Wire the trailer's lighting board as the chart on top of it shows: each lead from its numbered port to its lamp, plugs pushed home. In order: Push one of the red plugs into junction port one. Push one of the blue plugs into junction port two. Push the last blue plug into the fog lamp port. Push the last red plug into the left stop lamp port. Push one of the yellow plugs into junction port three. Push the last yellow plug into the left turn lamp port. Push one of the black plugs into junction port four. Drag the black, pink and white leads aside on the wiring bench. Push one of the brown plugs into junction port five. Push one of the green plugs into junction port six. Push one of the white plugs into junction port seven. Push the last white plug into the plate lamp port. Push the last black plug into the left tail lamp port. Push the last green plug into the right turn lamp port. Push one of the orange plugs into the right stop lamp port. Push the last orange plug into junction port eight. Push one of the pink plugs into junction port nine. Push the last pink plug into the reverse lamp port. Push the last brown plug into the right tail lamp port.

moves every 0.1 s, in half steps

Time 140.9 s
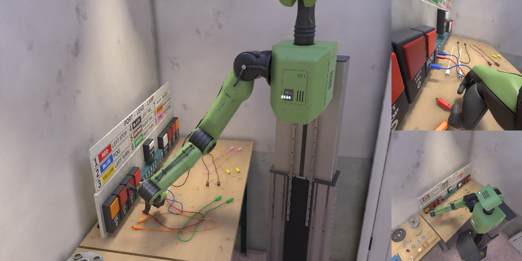C523 R449714553469592522544494590013t517527606i517567608m506543574r490540566e505644562

R492504502499502502500t501503499i501497499
R484510507t500502500i500498500
R479514511499504502500t500503499i500497499m500500499r500500499
R478518510499504502500t500500501i500500501m500500501r499500500
R482524510497504501500t500502499i500497499m500500499r500500499
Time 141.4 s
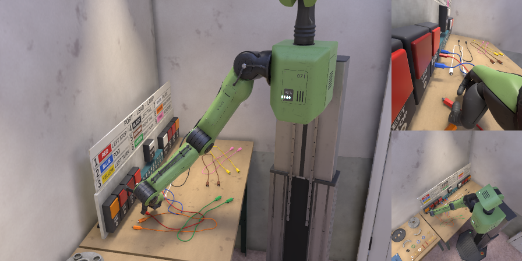C523 R445717555468592521546495589007t517531606i518563607m506543574r490540565e502643558

R486528508497504498500t500499501i500501501m500500501r500500501
R493526503497504498500
R498522499498502496500
R500516500498500496500
R500510500
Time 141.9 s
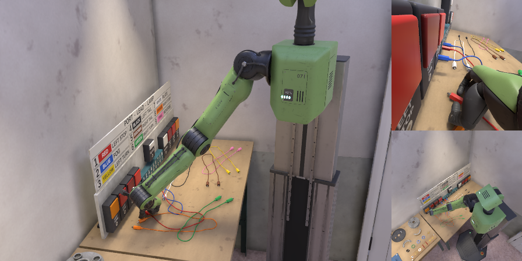C523 R443724556471594520548497587008t517530606i518564608m506543574r490540566e499641551

R503506499498500499500
hold
Rt499498501
hold
R502504501t499503501i500495500
hold
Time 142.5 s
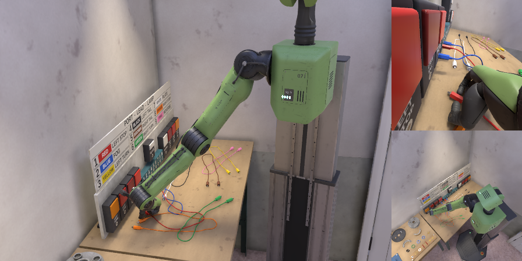C523 R443724555471594519548497587006t518532606i518562608m506543574r490540566e499640550

R502506501499500497500i500495500
Rt499503501i500495500
Ri500497500
Rt499499500i500499499r500500499
Rt500502499i501496498m500500498r500500498
